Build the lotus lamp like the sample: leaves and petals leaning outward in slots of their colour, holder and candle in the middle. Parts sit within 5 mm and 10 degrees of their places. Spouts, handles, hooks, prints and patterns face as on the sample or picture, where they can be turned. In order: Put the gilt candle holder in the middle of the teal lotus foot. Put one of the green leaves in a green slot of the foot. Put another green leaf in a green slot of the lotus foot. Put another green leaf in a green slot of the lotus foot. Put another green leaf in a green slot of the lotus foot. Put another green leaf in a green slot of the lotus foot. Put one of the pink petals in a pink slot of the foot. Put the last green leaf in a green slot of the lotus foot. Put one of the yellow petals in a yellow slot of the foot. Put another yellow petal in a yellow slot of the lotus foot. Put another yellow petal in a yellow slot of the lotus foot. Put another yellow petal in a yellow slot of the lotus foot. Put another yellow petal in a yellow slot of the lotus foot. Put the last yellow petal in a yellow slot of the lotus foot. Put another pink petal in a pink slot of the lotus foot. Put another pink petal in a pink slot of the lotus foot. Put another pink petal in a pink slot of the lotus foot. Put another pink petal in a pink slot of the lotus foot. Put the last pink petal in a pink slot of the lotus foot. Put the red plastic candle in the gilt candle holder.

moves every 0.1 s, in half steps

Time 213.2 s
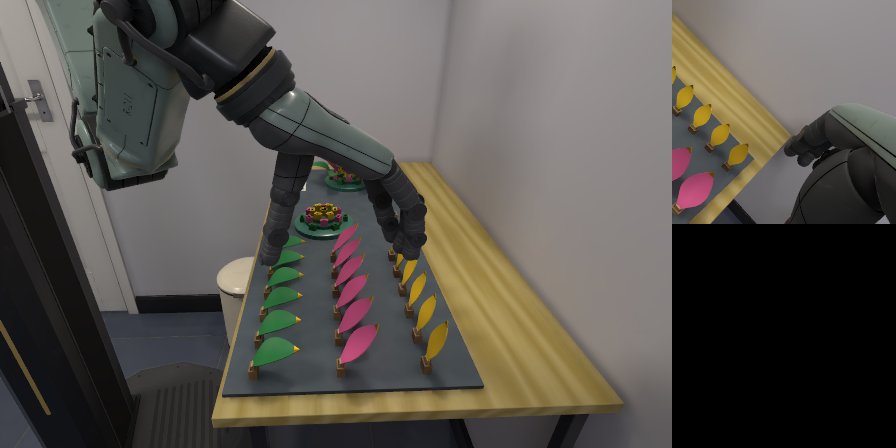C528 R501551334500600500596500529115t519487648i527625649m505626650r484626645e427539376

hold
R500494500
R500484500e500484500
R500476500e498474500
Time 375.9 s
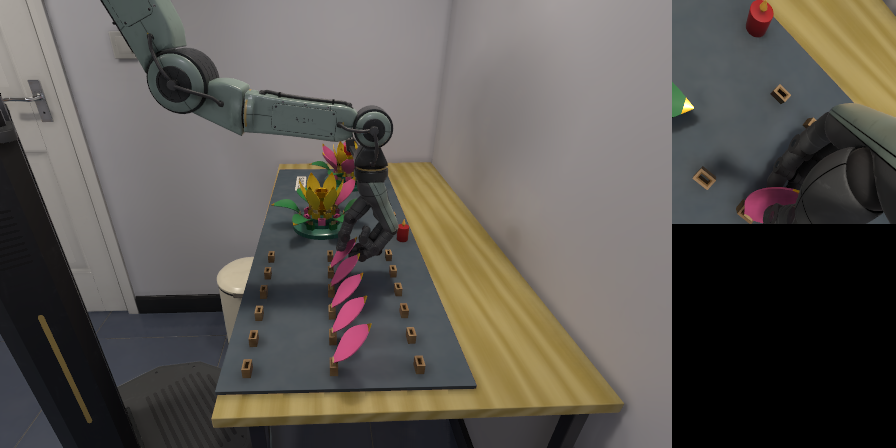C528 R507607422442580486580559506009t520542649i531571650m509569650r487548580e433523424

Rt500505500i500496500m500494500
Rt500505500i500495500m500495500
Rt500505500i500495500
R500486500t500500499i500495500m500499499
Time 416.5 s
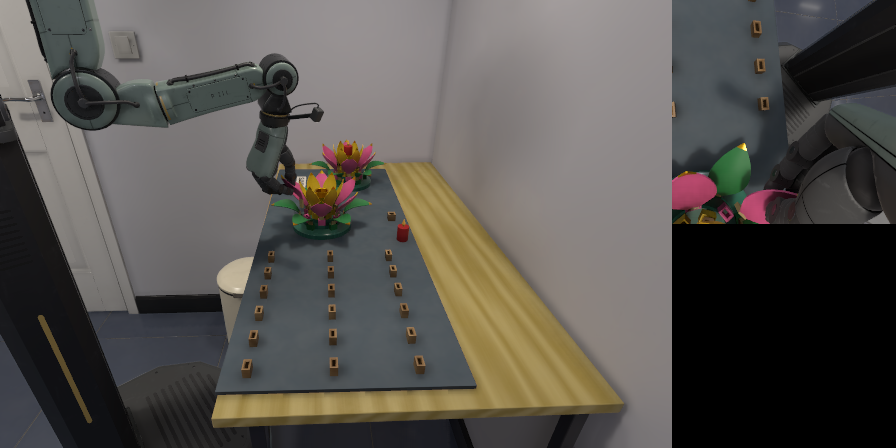C528 R470589464528581552437556447000t520546649i531563650m509563650r487551567e391530423

R510534533504518499500
R511528516
R507516506502502500500
hold
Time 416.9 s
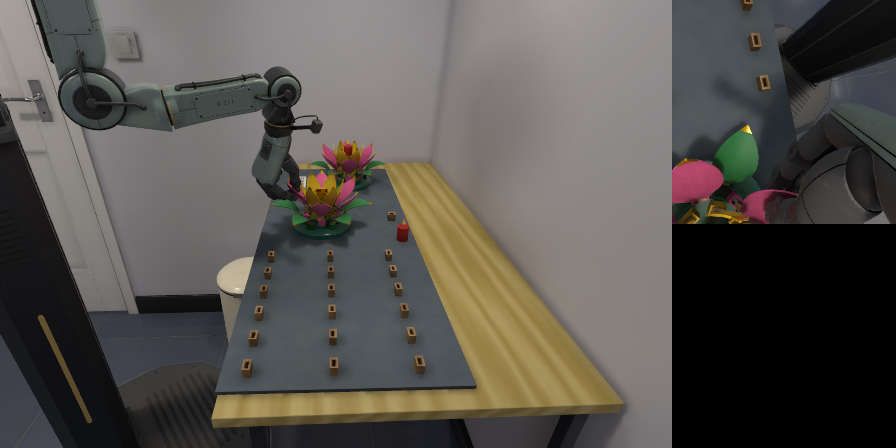C528 R472595469533580551432557454000t520546649i531563650m509563650r487551567e393530424

hold
hold
R500506500500500498500
R500512500
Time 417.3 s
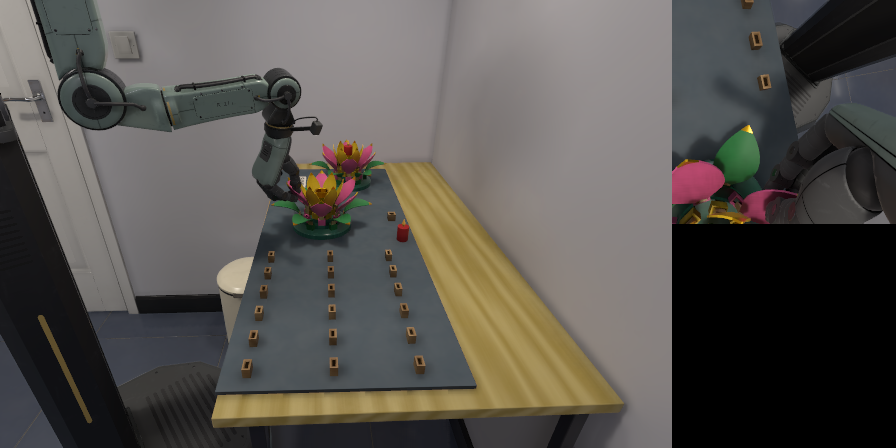C528 R472596469533579551433558454000t520546649i531563650m509563650r487551567e392530423

R498516500
R500516500
R500516500
R500514500
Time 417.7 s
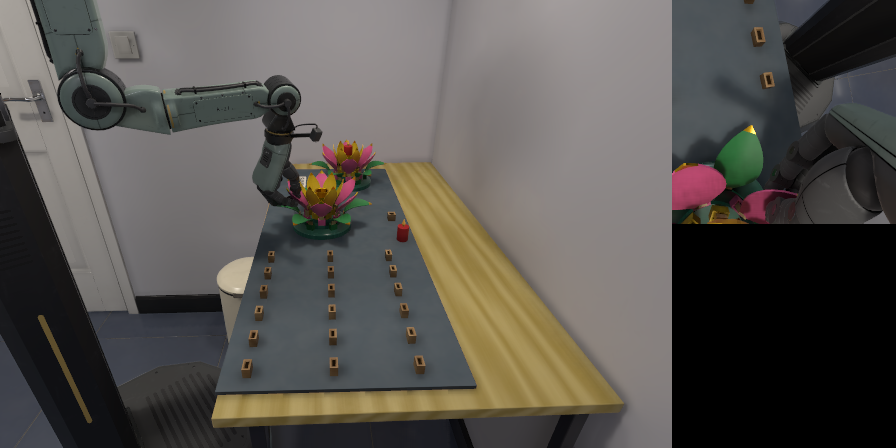C528 R472599469533579551433558454000t520546649i531563650m509563650r487551567e392530423

R500512500
R500510500
hold
hold
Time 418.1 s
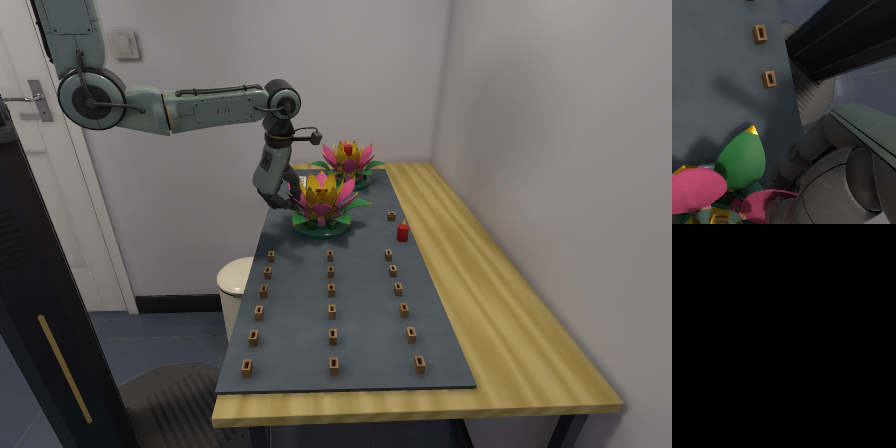C528 R472601469533579551433558454000t520546649i531563650m509563650r487551567e392530423

R498502500500502500500t500506498i500498499
R496500497t500502500i500499500m500499500
Rt500499500i500501500m500501500
hold
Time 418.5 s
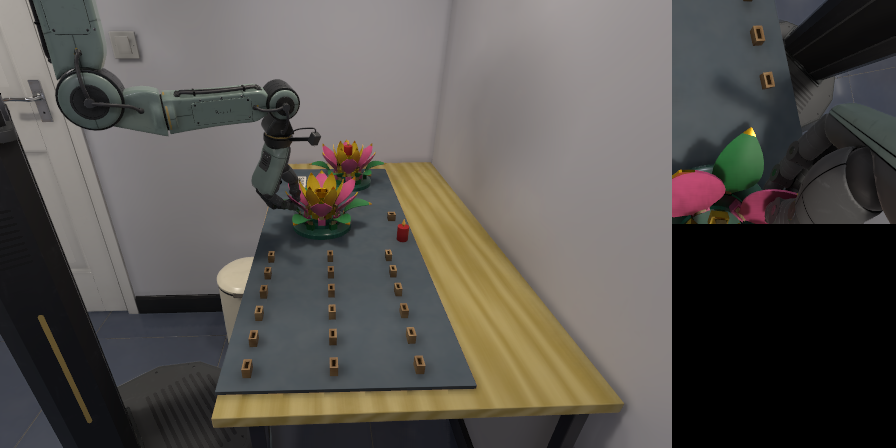C528 R472601469534579551432558454000t520545649i531564650m509564650r487551567e392530423

Rt500499500i500501500m500501500
Rt500499500i500501500m500501500
Rt500497500i500503500m500503500
R498498500t500499500i500501500m500501500r500500501
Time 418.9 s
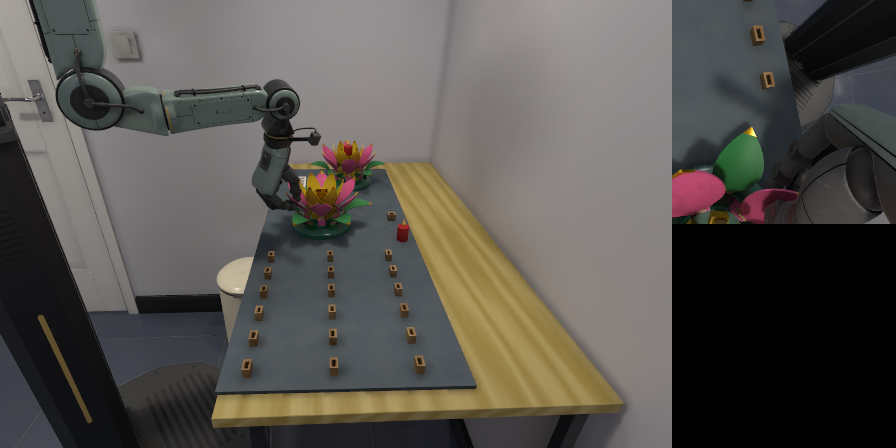C528 R472601469534579551432558454004t519543649i531566650m509566650r487551567e392530423

R494486491502498498500t500496500i500505500m500505500r500498505
R487472481503494496500t500494500i500508500m500508500r500499506
R494464468500484498500t500491500i500511500m500511500r500499506
R504462462496472499500t500489500i500511500m500511500r500499507
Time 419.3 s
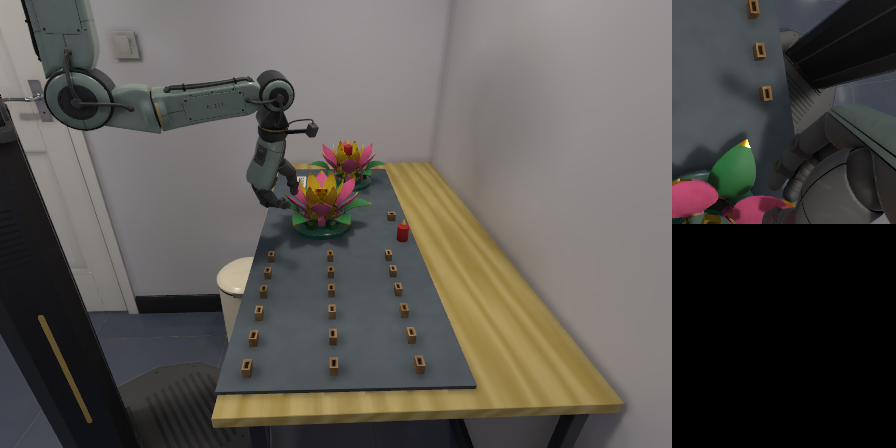C528 R470595463530578554438559449020t519536649i531575650m509575650r487549574e388530422

R523460466492462498500t500489500i500511500m500511500r500499506
R538462475488456498500t500492500i500508500
R549466490486454497500t500496500
R555470501487452495500t500499500r500500501
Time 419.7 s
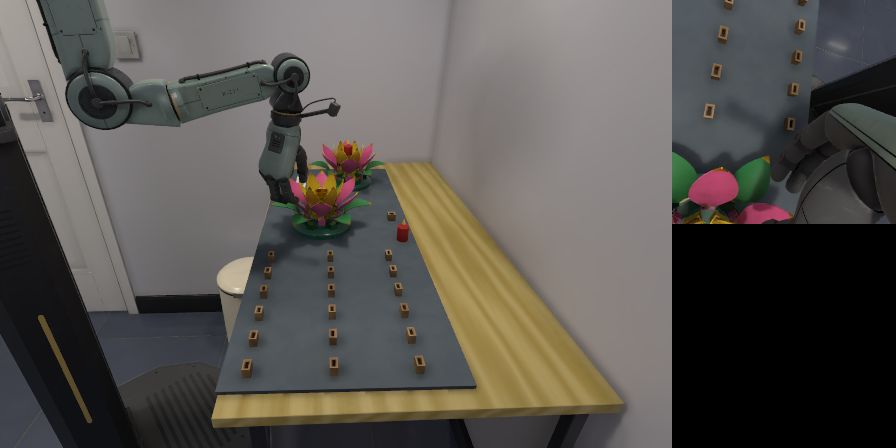C528 R478587459513582555460555427039t519527649i531585650m509584650r487549579e395530425

R558474508487450495500
R559480512485450495500
R561486510485450495500
R564494509485448495500
